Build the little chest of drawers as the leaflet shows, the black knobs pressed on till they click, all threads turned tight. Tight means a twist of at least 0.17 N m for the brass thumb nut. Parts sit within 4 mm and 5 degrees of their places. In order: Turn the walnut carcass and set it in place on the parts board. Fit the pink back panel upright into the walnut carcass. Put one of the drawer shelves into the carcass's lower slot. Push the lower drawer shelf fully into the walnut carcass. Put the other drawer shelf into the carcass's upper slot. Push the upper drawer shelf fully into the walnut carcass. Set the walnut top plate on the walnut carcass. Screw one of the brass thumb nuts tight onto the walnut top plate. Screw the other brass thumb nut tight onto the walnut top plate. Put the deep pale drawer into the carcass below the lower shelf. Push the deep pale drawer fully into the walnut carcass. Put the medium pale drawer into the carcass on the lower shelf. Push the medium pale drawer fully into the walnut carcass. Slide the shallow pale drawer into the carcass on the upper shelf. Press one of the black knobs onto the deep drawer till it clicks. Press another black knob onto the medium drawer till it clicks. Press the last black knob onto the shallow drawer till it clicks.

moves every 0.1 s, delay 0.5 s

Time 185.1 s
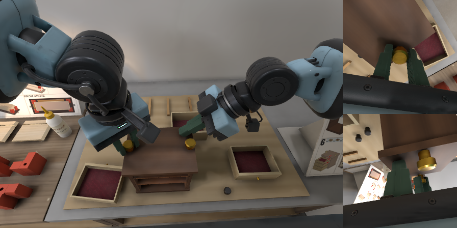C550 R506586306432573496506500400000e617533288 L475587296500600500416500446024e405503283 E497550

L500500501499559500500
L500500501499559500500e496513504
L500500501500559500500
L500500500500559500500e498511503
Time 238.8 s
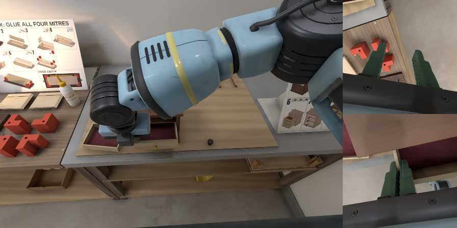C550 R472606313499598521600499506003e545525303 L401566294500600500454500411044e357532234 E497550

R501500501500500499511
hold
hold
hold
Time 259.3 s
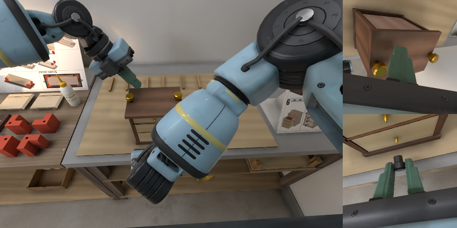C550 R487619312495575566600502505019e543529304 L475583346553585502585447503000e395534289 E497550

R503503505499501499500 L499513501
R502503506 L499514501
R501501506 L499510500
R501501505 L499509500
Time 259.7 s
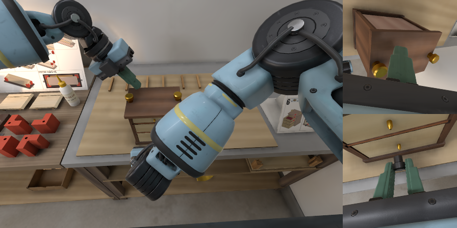C550 R486620315495574568600501506019e543531304 L475583346553585502585447503000e394535288 E497550

R501500504 L499509500
R500501504 L499510500499499501500
R499500506
R499500506
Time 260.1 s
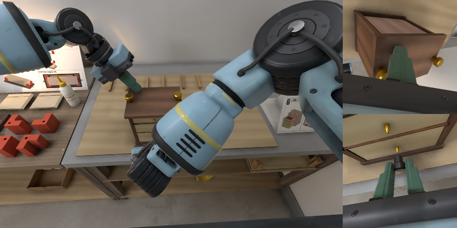C550 R487621316496574567600500505019e544532304 L475587346554584502584446503000e394537288 E497550

R499500507
R500501507
R500500506
hold
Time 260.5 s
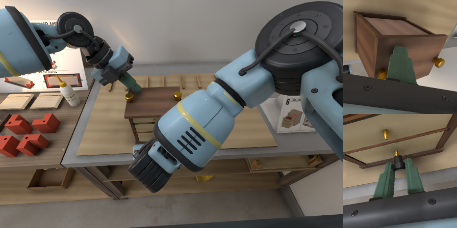C550 R487621318496574567600500505019e545532305 L475587347555584502584445503000e393538289 E497550

hold
R500501505
hold
R500501505501500500517 L499509500
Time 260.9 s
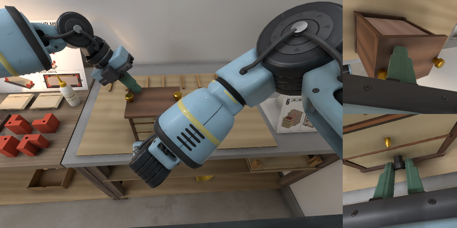C550 R487621320496574567600500505019e546532305 L475587347555584502584445503000e393538289 E497550

R500501504 L499503500499500501500
R500501500 L499496500
R500498493e495496498 L499484502499498499500
R500496488 L500474505497494496534
R505493481499500500500 L500482512492486493500
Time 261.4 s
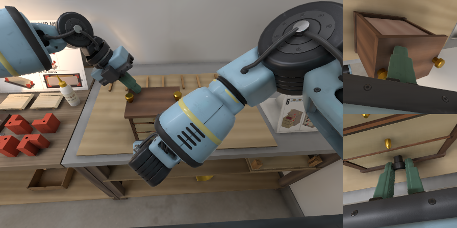C550 R487621321496574567600500506019e546532305 L475587347555584503584445503000e393538289 E497550

R512489478497501500500 L499495520486480491500
R525483484493500499500e525480500 L499503525483476489500e505508503
R537477491490500499500e544471499 L498505527482474488500e505509503
R544474494489500500500e556470496 L498505527482473487500e504511503
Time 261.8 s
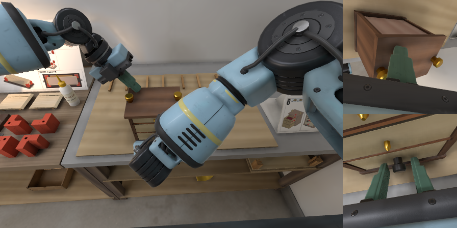C550 R487621320496574567600500505036e545531304 L475584347555584502583445505000e393537288 E497550

R545475494488500500500e560472491 L498506527482473488500
R544475495488500499500e559472485 L497504527483473488500
R544474495488500499500 L496506527482473488500
R544475494489500499500 L496510526482473488500
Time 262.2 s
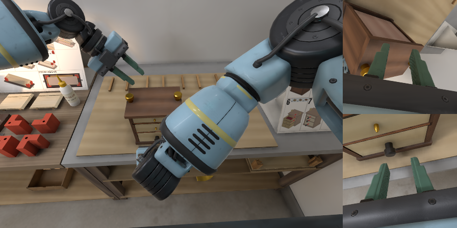C550 R493616312497577563600500505036e550526304 L474580355564576504570439537034e395538289 E497550

R544474494489500500500e564493472 L498514524483474488500
R545474494488500500500e566505469 L498522519485476489500
R545474494488500499500e563513467 L498529515485477490500
R545474494488500499500e554516465 L498537511486478490500
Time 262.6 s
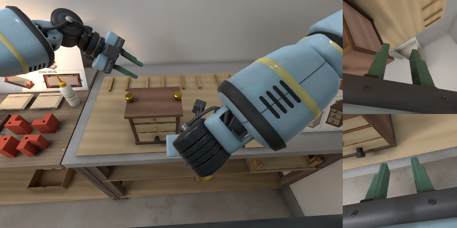C550 R512605310497587550600500506036e575514300 L473582367574566513535445576034e397542291 E497550

R544474494488500499500e549520465 L498544507487480491500
R544474494489500499500e541518465 L498549504488481491500
R545475494489500498500e532514467 L499550502489482492500
R545474494488501498500e527517471 L500540501491486494500
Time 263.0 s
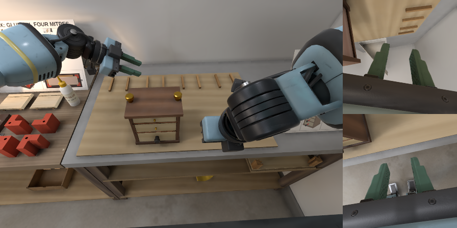C550 R529595307497593536600501506036e604510288 L472587376578558525498463593034e399548292 E497550

R542475494488501499500 L500526501494491496500
R534481496491500499500 L500512501497495498500
R523487498494500499500
R511493499
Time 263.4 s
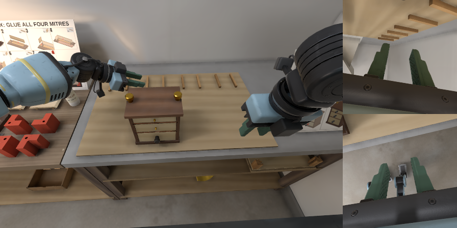C550 R551582304498598518600501506036e625518272 L471607380575553539460489591034e399557291 E497550

L499500500
hold
hold
L501509500
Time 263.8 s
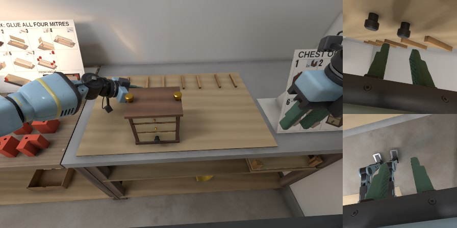C550 R568572302499600503600501506036e635524261 L471620381572553545446501584034e401564290 E497550

L502516501499500501500
L502517500
L501512500
L500508500
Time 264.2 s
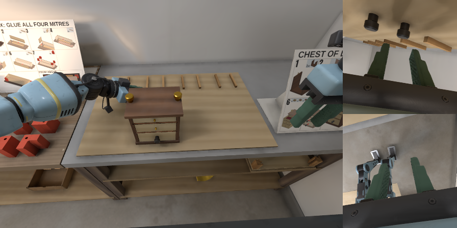C550 R571570301500600500600500506036e636524260 L471620381572553545446501584034e401564290 E497550

hold
hold
L500499500500500500480
hold
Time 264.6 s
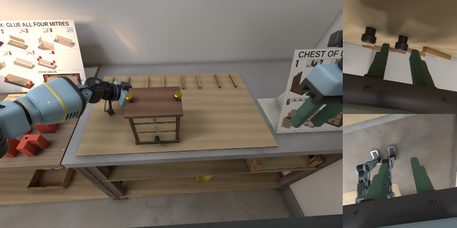C550 R571570301500600500600500505036e636524260 L472625381572554545446501584034e403567291 E497550

hold
hold
hold
L500500500500500500494
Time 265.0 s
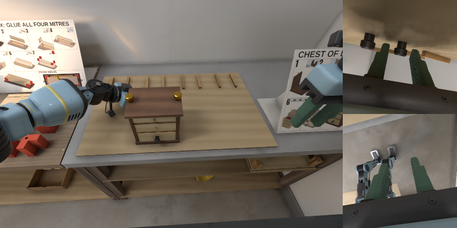C550 R571570301500600500600500505036e636524260 L472627381572554545446501584034e404569290 E497550

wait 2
R492500505500500502464 L500491500501502502500
R482501511500500504500 L500479500502504504500
R469502520500500506500 L500464500503506506500
R458502527500500509500e478489529 L499454499505509508500
R453502529499500510500e474491532 L499447498505510510500
R453502530500500510500e473494531 L500447497505510510500
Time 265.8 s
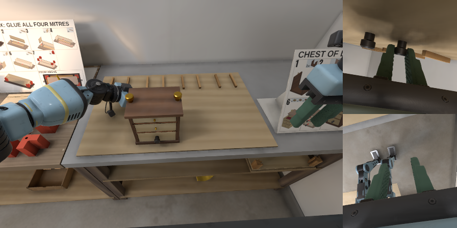C550 R571570301500600500600500505036e636524260 L472626381572554545446501584019e404568290 E497550

R452502530500500510500e472497530 L501450495505511511500
R452501530500500511500e470499529 L502455491506512512500
R452502531500500511500 L504462484507514514500
R452501531500500511500 L505468478508516516500e500462495
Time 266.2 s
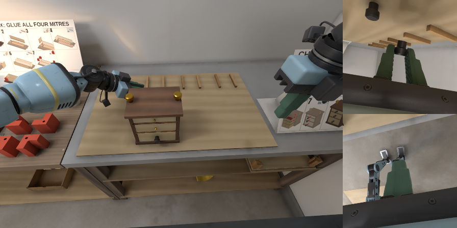C550 R558570309491600500599509506000e629521269 L472612381571557541455492589019e401557292 E497550

R452502530500501510500 L507478470509518518500
R452501531501501511500 L510484463510519519500
R452502531501500511500 L511492457511521521500
R453503530500500510500e465512521 L512497453511522523500
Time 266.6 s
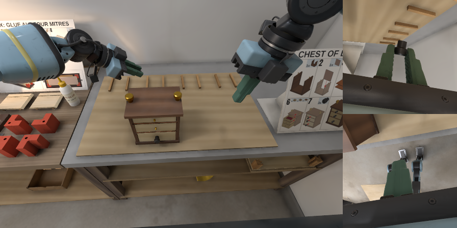C550 R537571322476597498597524505000e616519283 L472590378567566535472478593019e400539292 E497550

R461511525500500509500e470514516 L513501450512523524500
R472519518501500508500e481517511 L514501449512524524500
R486524509501501505500 L514502448511523524500e511475492
R495520503501501503500 L513500449512523524500e512483496
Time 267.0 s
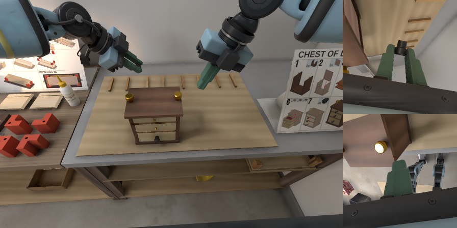C550 R518572334463593497593537505000e602522294 L474580368558576530500463593019e399524288 E497550

R500512501 L513501450512523524500e515486499
R501505500500500500500 L513503452512523524500e521487502
L511508459511521522500e523496508
L509517467510519520500e528498510
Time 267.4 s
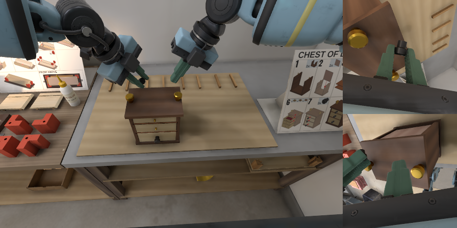C550 R499576346449586497586551505000e590529302 L480579344537588529550455574019e402508283 E497550

L506530478508517517500
L504540488507515514500
L502547496506512512500
L500549501505510510500
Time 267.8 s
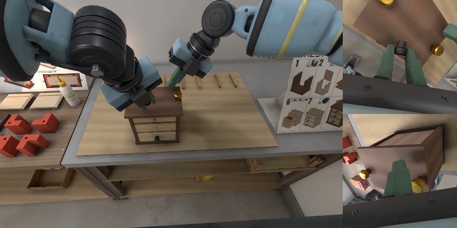C550 R497582347447585498585553505000e589532302 L485580322515592537585469542019e408501282 E497550

L499536507504506507500e521519513
L499520511502503503500e510510506
L499508508
hold
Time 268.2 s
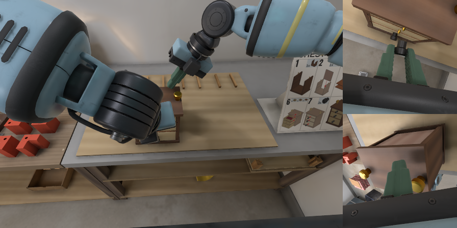C550 R497582347447585498585553505000e589532302 L488592312502588547598490514019e421503288 E497550

L500500500
hold
R500501500 L500500500
R500506501 L500500503500499500500
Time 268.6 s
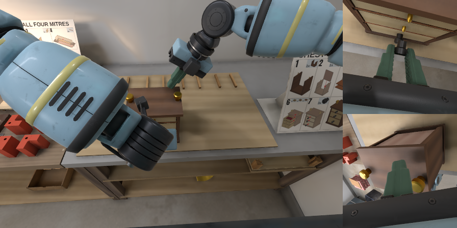C550 R497582347447585498585553505000e589532302 L488607314498585552600500504019e431511294 E497550

R500512501500499500500 L500500506500498500500
R501513501 L500501507
R501510501 L500500506500499500500
R501508500 L500500505
R501511500 L500500505
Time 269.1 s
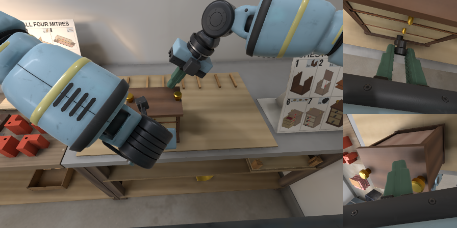C550 R497582347447585498585553505000e589532302 L488608315498585552600500504019e431511294 E497550

L499500506
L499500507
L499501508
L500500507
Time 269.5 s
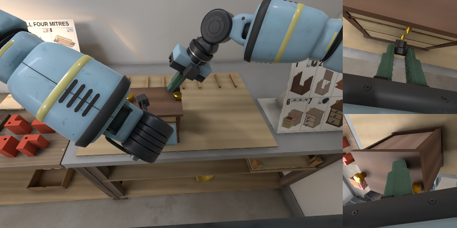C550 R497586347447585497584553505000e589535303 L488608317497585552600500506019e431512294 E497550

L499500507
hold
hold
L500500505501500500517
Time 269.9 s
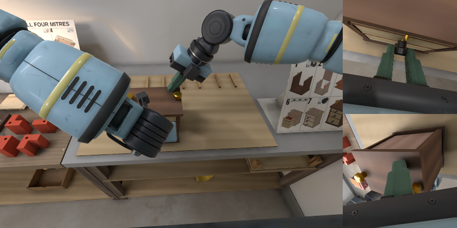C550 R497586347446584498584554505000e590535303 L488608320497585552600500506019e430512295 E497550

L500500503
L500499498
L500498489
L495494483498497497500
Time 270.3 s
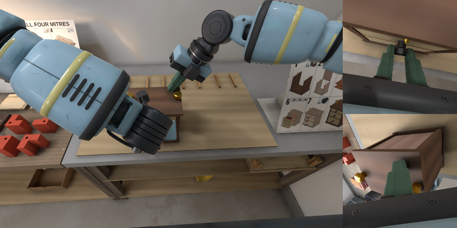C550 R497586348446584498584554506000e590535303 L488608320497586552600500506019e430512295 E497550

L488492480494493494500
L474492485489486488500e455495489
L461492493484480482500e432499480
L455492497481477480500
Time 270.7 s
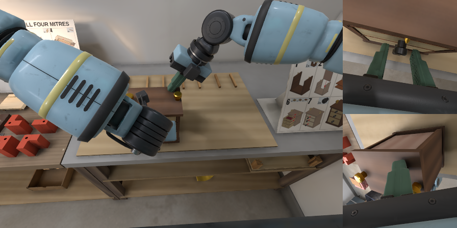C550 R497586347446584497584554505000e590535303 L488608319497585552600500506036e430512295 E497550

L457492499481478480500
L463493504483479481500
L468495510484480483500
L474498517486483485500
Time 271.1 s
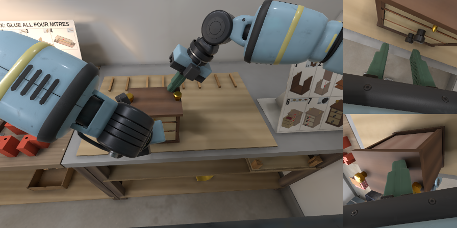C550 R497586347446584498584554505000e589535303 L479604312502591542597488522036e419510292 E497550

L480500525488485486500
L488504533489487489500
L494507541490488490500e506516512
L500510547492490492500e514517520
